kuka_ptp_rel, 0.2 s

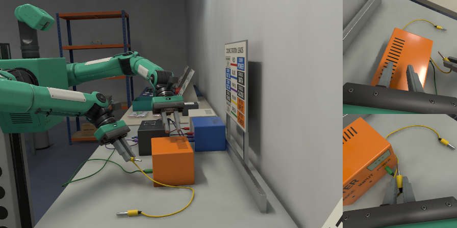R joints 109 75 -122 134 -138 78 97, 512 -405 893, 56 -32 -77, -49 -87 0, 13. L joints 99 -11 -105 59 -66 41 -11, 653 -304 956, 17 -62 -76, -96 -27 1, 30. Torso joints 555. Base. Camera 677 -1394 1210, -2 98 -18, 100 2 -4

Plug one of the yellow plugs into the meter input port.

R: PTP_REL {A1 -0.56, A2 3.07, A3 0.07, A4 1.89, A5 -0.96, A6 -8.50, A7 -11.89}
R: GRIP(0.0)
